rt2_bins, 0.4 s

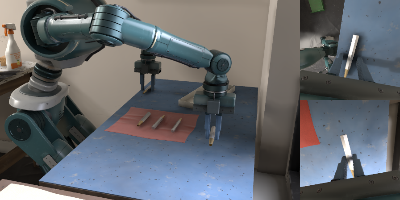R 550 -334 58, 1 -1 -100, 99 -13 1, 15. L 296 243 13, 0 -1 -100, 98 -19 0, 36. Base. Camera 475 -1287 475, -10 94 -32, 99 11 1

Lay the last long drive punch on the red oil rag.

0 61 186 128 129 129 122 255 128 128 127 128 128 128 254 128 128 128
